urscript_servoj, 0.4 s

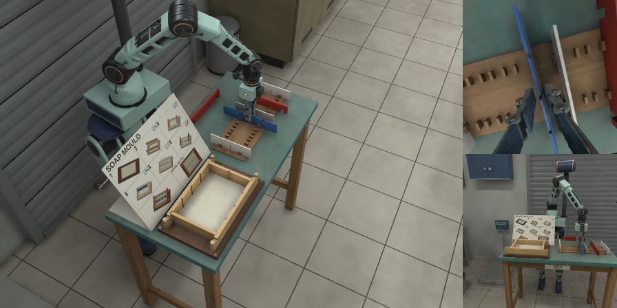R joints -18 43 29 105 -30 40 56, 400 315 59, -1 0 -100, -15 99 0, 18. Torso joints 388. Base. Camera 1171 -824 1395, -40 52 -76, 80 60 -1
servoj([-0.3072, 0.7479, 0.5127, 1.8328, -0.5297, 0.7039, 0.9690])
rq_move(222)
set_torso([0.388])
set_base([0.000, 0.000, 0.0000])

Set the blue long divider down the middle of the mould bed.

servoj([-0.3091, 0.7531, 0.5141, 1.8234, -0.5251, 0.7167, 0.9654])
rq_move(255)
